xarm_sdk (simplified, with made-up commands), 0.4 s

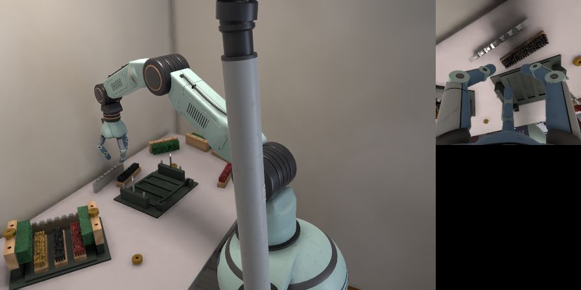R 608 -172 129, 0 -1 -100, -82 -58 1, 51, tips 0 -34 146, 29 17 147, -29 17 147. Base. Camera -214 649 714, 39 -81 -44, -90 -44 2
arm.set_servo_cartesian([607.9, -171.7, 129.0, 179.5, -0.2, -54.8])
arm.set_gripper_position(304)
arm.move_thumb(0.0, -33.5, 146.5)
arm.move_index(28.9, 16.6, 146.6)
arm.move_middle(-28.9, 16.6, 146.6)
base.move(0.0, 0.0, 0.0)

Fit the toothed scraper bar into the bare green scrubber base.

arm.set_servo_cartesian([648.8, -162.6, 92.0, 180.1, -0.5, -81.4])
arm.move_thumb(0.0, -33.7, 146.5)
arm.move_index(29.1, 16.9, 146.3)
arm.move_middle(-29.1, 16.8, 146.3)
base.move(-0.1, 0.0, 0.0)
